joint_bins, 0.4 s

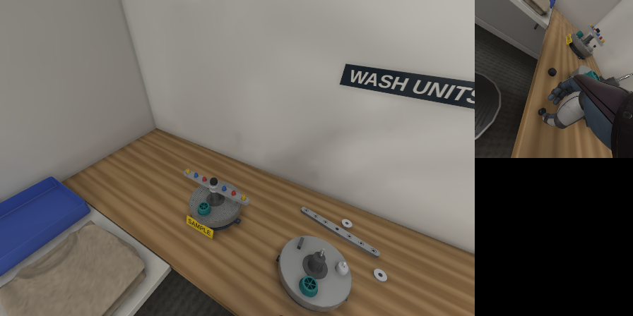R joints 60 57 -115 122 25 -26 28, 302 -101 43, 0 0 -100, 37 93 0, 25, tips 13 20 104, 20 58 105, 5 58 105, -8 34 56, -18 33 51. Torso joints 763. Base. Camera 124 42 695, 66 40 -63, 52 -85 0

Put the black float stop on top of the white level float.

129 128 127 127 130 129 127 81 128 128 128 128 128 128 128 128 128 128 128 128 128 128 128 128 128 128 128
